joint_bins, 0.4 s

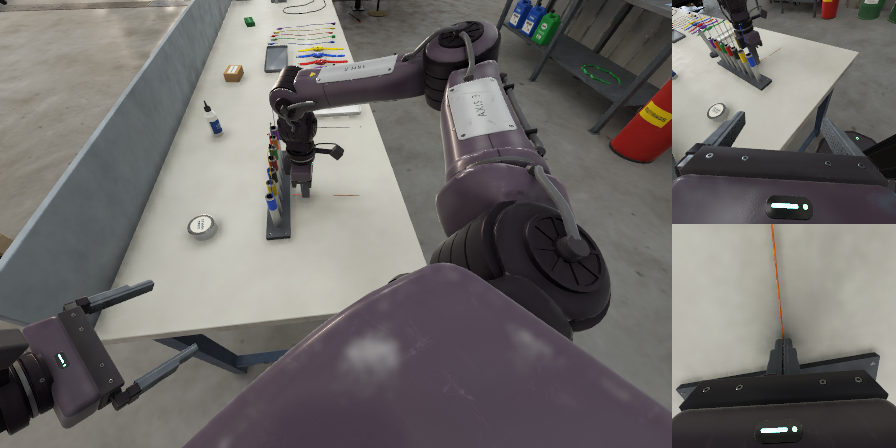R joints 104 53 -120 86 -71 10 77, 522 -346 19, 1 1 -100, -71 71 0, 1. L joints 24 58 -18 138 -65 8 -127, 359 45 167, 12 -82 -56, -97 1 -22, 110. Torso joints 707. Camera 108 -52 549, 42 -42 -80, -71 -71 0

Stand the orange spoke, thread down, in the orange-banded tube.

147 161 145 140 127 143 108 1 128 128 128 128 128 128 128 255 128
